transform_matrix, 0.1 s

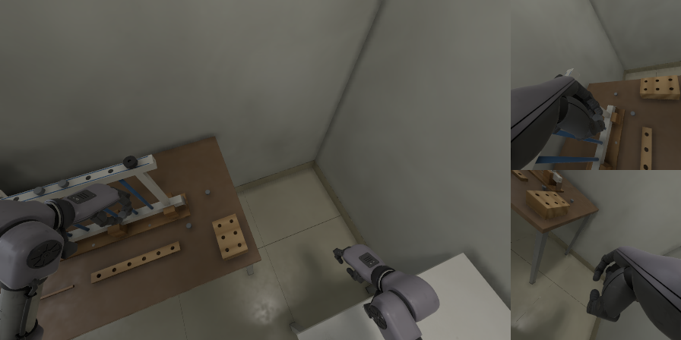R 287 -292 106, 0 0 -100, 94 35 0, 7, tips 16 31 108, 22 62 110, 5 44 74, -11 40 66, -27 38 59. L 451 309 300, 0 0 -100, -83 55 0, 11, tips 15 -34 124, 21 -59 126, 5 -61 125, -12 -43 56, -28 -40 50. Base. Head -6 60. Camera 226 -8 854, 50 -6 -87, -11 -99 0
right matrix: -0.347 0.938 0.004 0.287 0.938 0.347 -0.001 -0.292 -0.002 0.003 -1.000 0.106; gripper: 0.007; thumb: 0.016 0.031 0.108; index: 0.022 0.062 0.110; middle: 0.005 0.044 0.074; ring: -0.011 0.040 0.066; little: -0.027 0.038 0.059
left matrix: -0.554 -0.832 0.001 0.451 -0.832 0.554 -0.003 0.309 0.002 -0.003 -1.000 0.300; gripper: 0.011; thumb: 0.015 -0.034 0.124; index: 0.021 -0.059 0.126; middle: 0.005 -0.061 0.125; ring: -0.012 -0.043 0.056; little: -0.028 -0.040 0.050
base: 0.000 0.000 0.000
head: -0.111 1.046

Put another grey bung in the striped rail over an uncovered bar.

right matrix: -0.347 0.938 0.003 0.288 0.938 0.347 -0.001 -0.292 -0.003 0.003 -1.000 0.106; index: 0.022 0.061 0.110
left matrix: -0.533 -0.846 0.001 0.473 -0.846 0.533 -0.002 0.332 0.001 -0.002 -1.000 0.349; gripper: 0.000; thumb: 0.017 -0.053 0.117; index: 0.020 -0.048 0.122; middle: 0.005 -0.051 0.120; ring: -0.012 -0.042 0.056; little: -0.027 -0.040 0.051
